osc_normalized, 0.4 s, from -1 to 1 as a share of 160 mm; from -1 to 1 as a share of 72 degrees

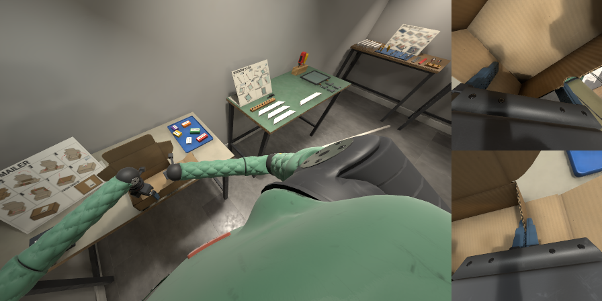R 693 -80 39, 64 -1 -77, -2 -100 0, 2. L 626 101 49, 2 0 -100, -78 -63 -1, 110. Base. Camera 119 -45 845, 49 -37 -79, -60 -80 0

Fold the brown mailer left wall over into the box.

[0.000, 0.000, -0.007, 0.000, 0.000, 0.000, 0.99, -0.077, 0.200, -0.043, 0.022, -0.038, -0.431, -1.00, 0.000, 0.000, 0.000]
